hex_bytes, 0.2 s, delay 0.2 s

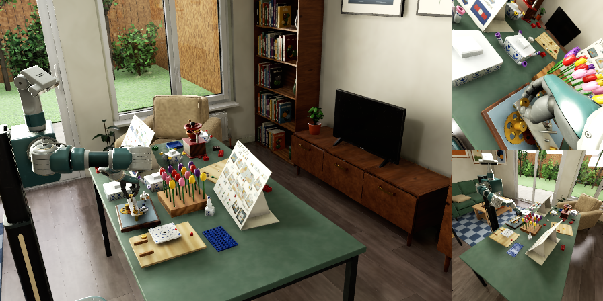R -509 944 1752, -2 100 1, 67 1 75, 16, tips 14 32 124, 24 63 125, 7 62 125, -9 40 65, -21 39 58. Base. Camera 1787, -1 38 92, 100 4 0

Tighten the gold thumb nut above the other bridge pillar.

8018067F97FA80BD48FFC7FD8167FA7FD7ED7F980A7F47FB8018007EF7FA7F97EE800800800
